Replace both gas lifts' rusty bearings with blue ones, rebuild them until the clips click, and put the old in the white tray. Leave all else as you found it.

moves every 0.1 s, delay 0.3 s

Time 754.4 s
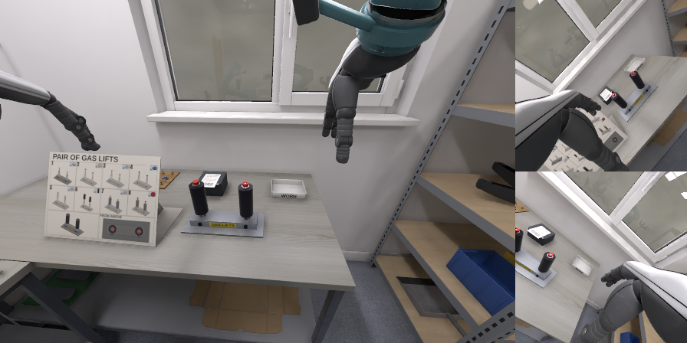C529 R534520319500600500521500598096t515488623i521606624m504606625e591495262 L427523309501600500479500402096t515512623i521394624m504394625e374526264 E512529

hold
Rm500498500
Ri498500500m500481499
Ri496500500m500456485
Ri495500500m501445462
Rm502459456
Ri498500500
Rm501496487
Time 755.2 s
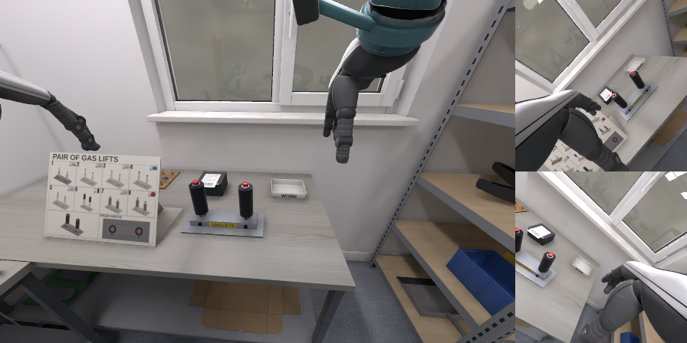C529 R534520319500600500521500598086t515488623i518605624m504573618e591495262 L427523309501600500479500402096t515512623i521394624m504394625e374526264 E512529

Rm501499493
Ri499499500m500500495
R500504504t500506501i499494501
R501509510500499500500t500511501i500489501
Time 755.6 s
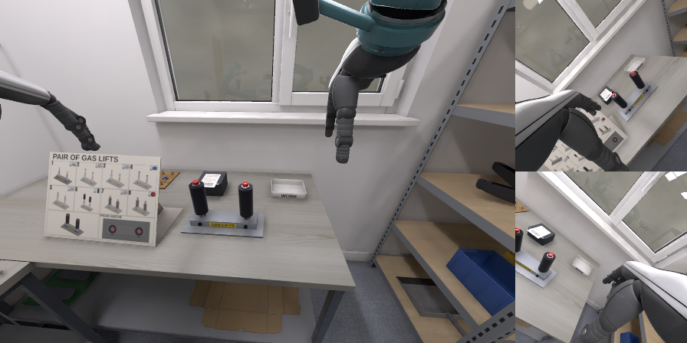C529 R534520319500600500521500598072t515488623i516605624m506544579e591495262 L427523309501600500479500402096t515512623i521394624m504394625e374526264 E512529

R501516518500498500500t500512501i500486498
R501523525500497500500t500511499i500487493
R502529531500496500500t500511493i500487485
R502534536500495500500t500512486i501488485
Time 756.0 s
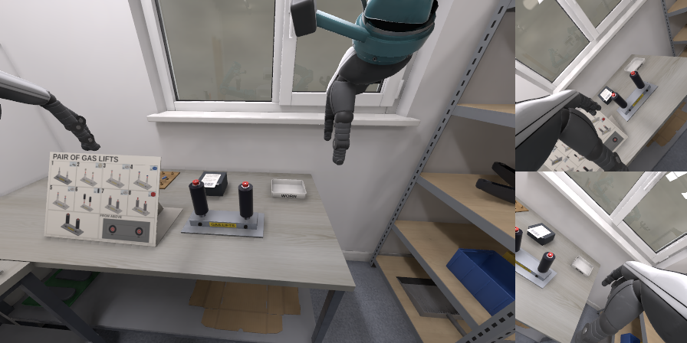C529 R534522322500600500520500598059t515496624i515596625m506544574e591496263 L427523309501600500479500402096t515512623i521394624m504394625e374526264 E512529

R503536540500495500500t500511484i501490490
R502537541501495500500t501509488i501497496
R502536539501495500500i500497499
R502533536501496500500i500498500
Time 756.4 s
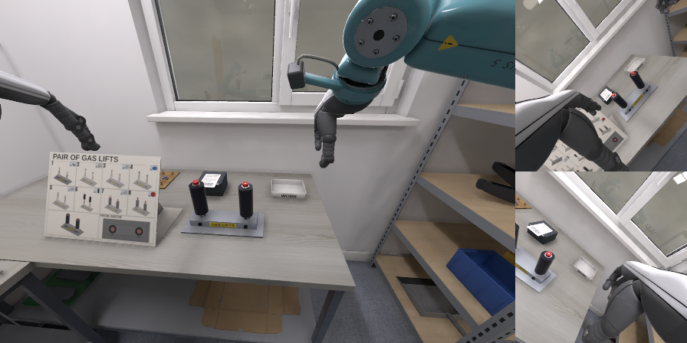C529 R535535335500600499514501599034t516512615i516577609m506544574e591503269 L427523309501600500479500402096t515512623i521394624m504394625e374526264 E512529

R503529532501496500500i500499500
R502525527t500507499i501494498m500500498
R501520522500497500500t500502500i500499500m501500500
R500516517t500503499i501496499m500500499
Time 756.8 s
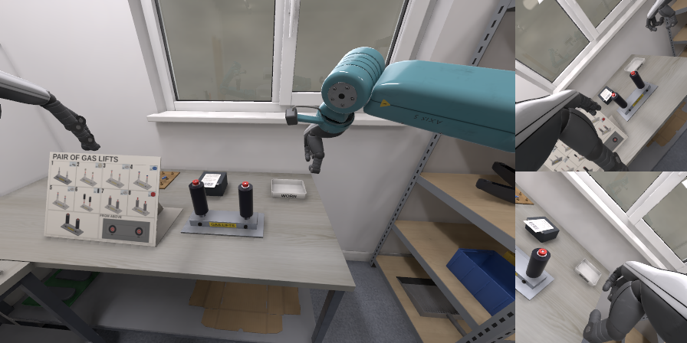C529 R536549351500600500507500600025t517518606i516574608m506544574e587513276 L427523309500600500479500402096t515512623i521394624m504394625e374526264 E512529

R501510511t500508498i501491497m500500497
Rt500499500i500499500m500500501
R500500501i499505502
Rt500495502m500500502
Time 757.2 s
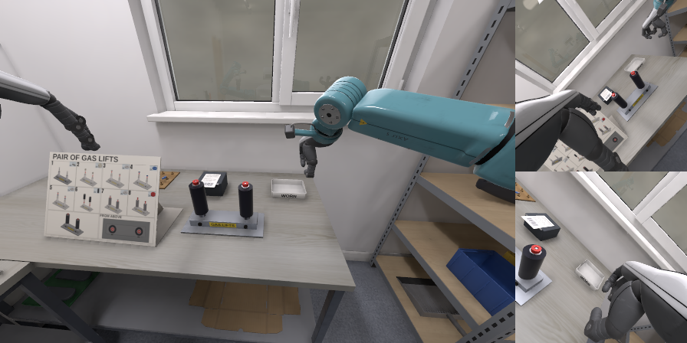C529 R537557359500600499504501600020t517522606i517570607m506544573e584519280 L427523309500600500479500402096t515512623i521394624m504394625e374526264 E512529

Rt500498501
Ri500501500 B500501501
B502504510
R500500500 B505510526
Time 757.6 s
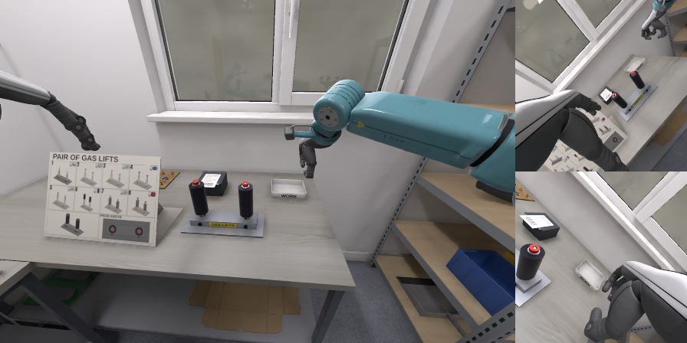C529 R537558360500600499504501600021t516522606i517572608m506544574e583520280 L427523309501600500479500402096t515512623i521394624m504394625e374526264 E512529

R498500501500499500500 B508517542
B511523555
R499500500 B512527564
B512528567
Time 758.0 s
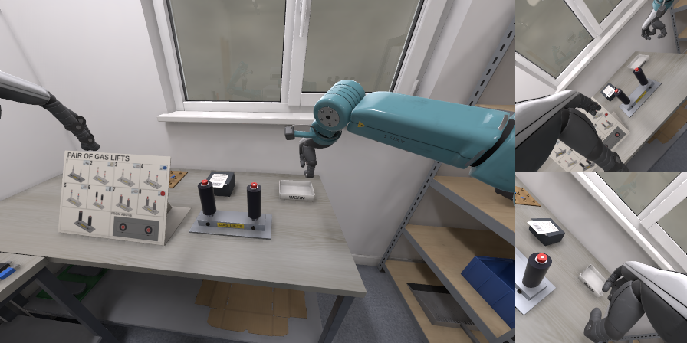C529 R537558360500600500504500600022t517521606i517572608m506544574e585520278 L426523309500600500479500402096t515512623i521394624m504394625e376526266 E512529

B512527566
B511525560
B509520549
B507514534
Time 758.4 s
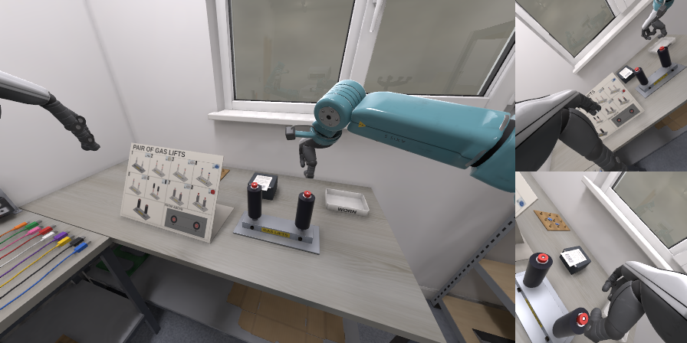C529 R537558360500600499503501600022t517521606i517572608m506544574e587520277 L426523309501600500479500402096t515512623i521394624m504394625e377526266 E512529

B503507517
hold
hold
hold
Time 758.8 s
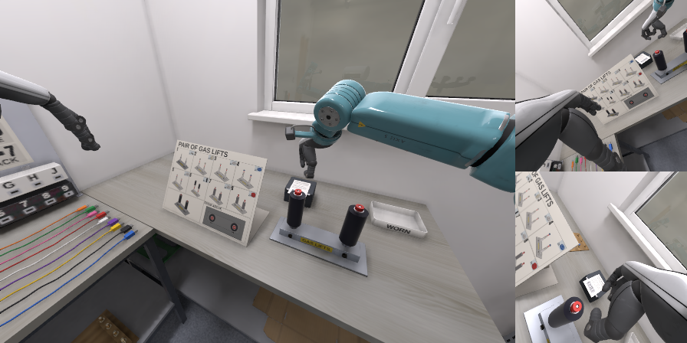C529 R537558360501600499503501600022t517521606i517572608m506544574e585520279 L427523309501600500479500402096t515512623i521394624m504394625e375526264 E512529

hold
hold
hold
R500501500
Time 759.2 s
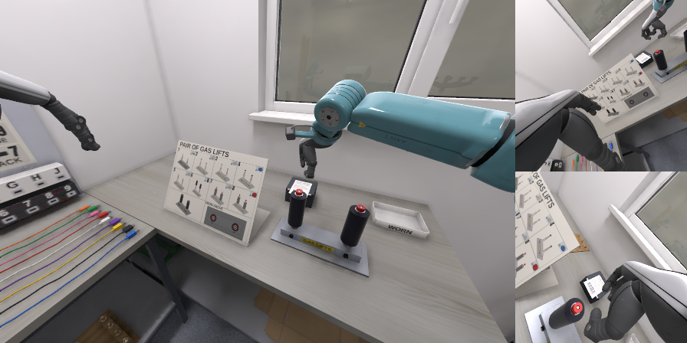C529 R537558360500600500503500600022t517521606i517572608m506544574e583520280 L427523309501600500479500402096t515512623i521394624m504394625e374526264 E512529

R500509500500501500500
R499518501500502500500
R499527501500504500500
R498532501500504500500
R499529501500504500500
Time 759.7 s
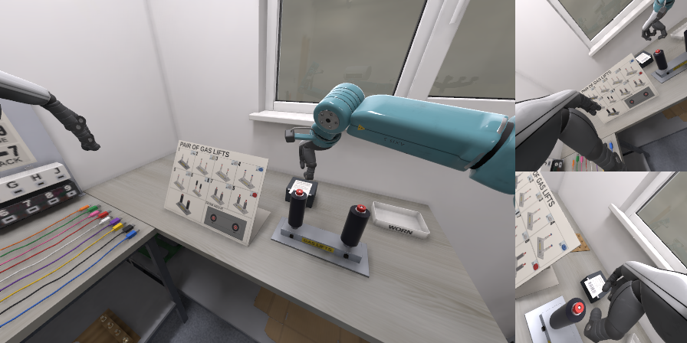C529 R537560360500600500504500600022t517521606i517572608m506544574e584521281 L427523309501600500479500402096t515512623i521394624m504394625e374526264 E512529

R499521501
R500512500
R500504500
hold
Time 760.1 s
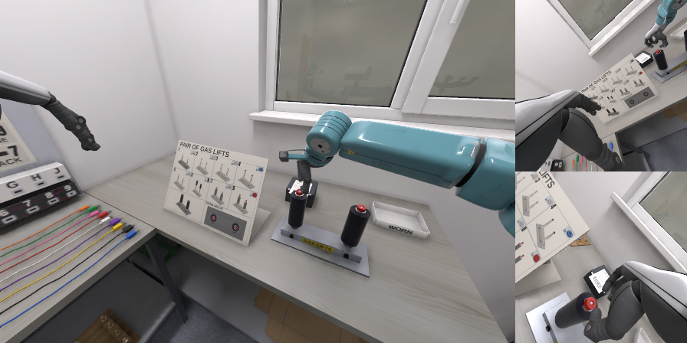C529 R536572360500600500510500600022t517521606i517572608m506544574e584525282 L427523309501600500479500402096t515512623i521394624m504394625e374526264 E512529

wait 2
R500503501t500503500i500497500
R500506501t501505500i501495500
R500509501
R500509500i500495500
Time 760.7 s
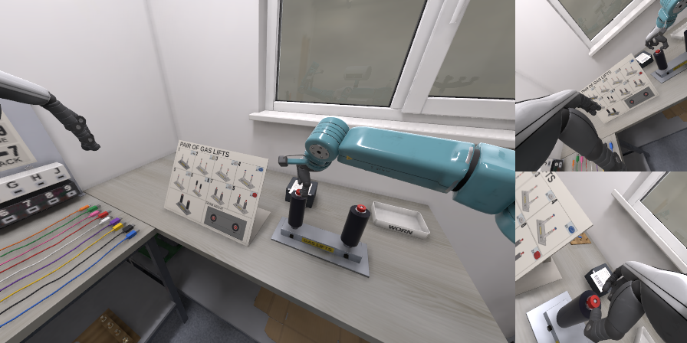C529 R536574361500600500510500600022t517521606i517572608m506544574e584527282 L427523309501600500479500402096t515512623i521394624m504394625e374526264 E512529

R500508500t500502500i500495500
R500505500i500495500
Rt500502500i501495500
Rt500503500i500495500
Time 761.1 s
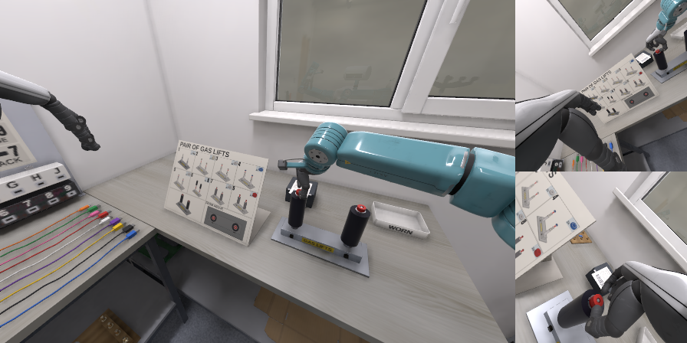C529 R536577361500600500510500600015t517526606i517567608m506544574e584528282 L427523309501600500479500402096t515512623i521394624m504394625e374526264 E512529

Rt500504500i500495500
Rt500504500i500499500
Rt501504498i501495497
Rt502515492i503485490m500500497
